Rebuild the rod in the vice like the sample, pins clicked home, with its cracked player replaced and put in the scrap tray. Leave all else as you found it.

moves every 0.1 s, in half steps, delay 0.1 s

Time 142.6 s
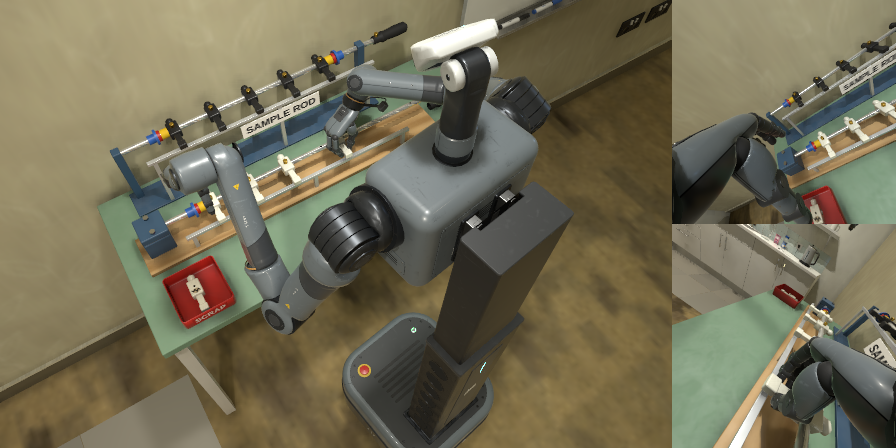C558 R491824512506599490417499444013t517530623i525561625m506557625r486543557e584757493 L411757426500600499563500422096t517513622i529394623m506393625r482393621e464776364

hold
hold
hold
hold
R484498484
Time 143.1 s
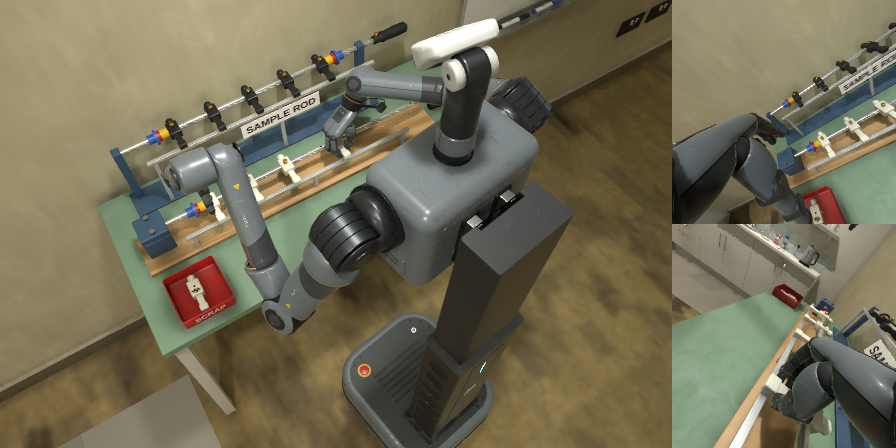C558 R491824512506599490417499444013t517530623i525561625m506557625r486543557e583757493 L411757426500600499563500422096t517513622i529394623m506393625r482393621e464776364

R469498476
R460498471
R462498471
R468496474
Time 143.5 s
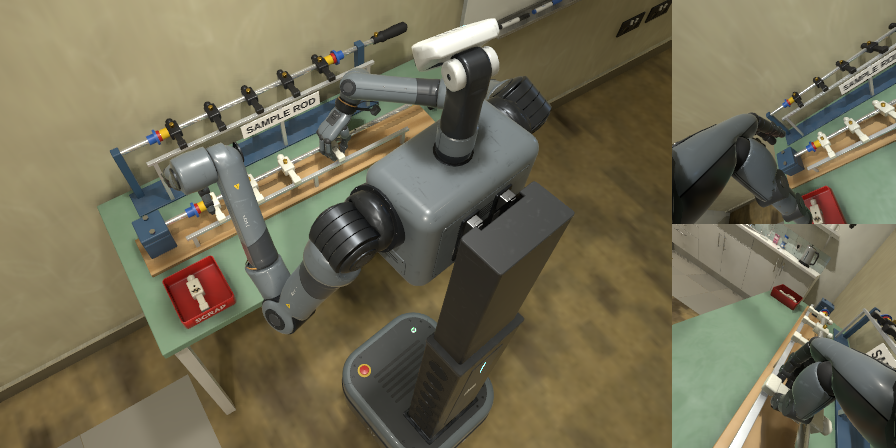C558 R486824509506599489417499444013t517530623i525561625m506557625r486543557e579758492 L411757426500600499563500422096t517513622i529394623m506393625r482393621e464776364

R477496481
R490498487
Rt503523492i499486495m500489495
R499500492t501508498i500495498m500496498
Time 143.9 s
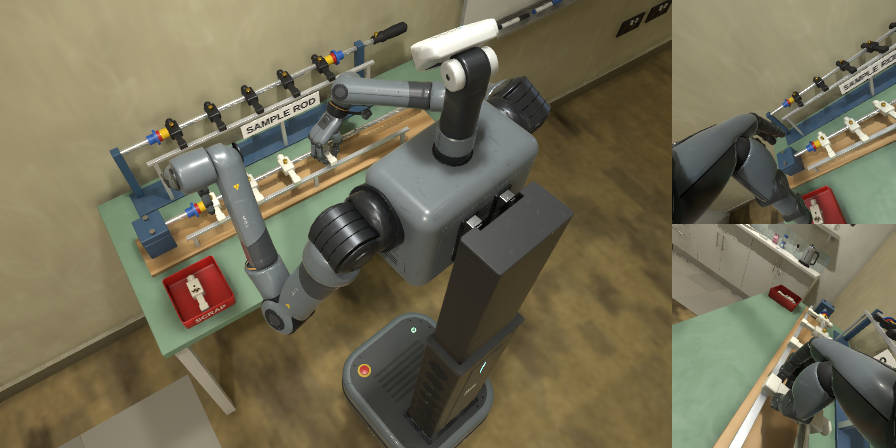C558 R481824506506599490417499444013t517530623i525561625m506557625r486543557e575758492 L411757426500600499563500422096t517513622i529394623m506393625r482393621e464776364

Rt500499500i500501500m500501500
Rt500499500i500502500
Rt500499500i500502500m500502500
R500500498t501499500i500502500m500503500
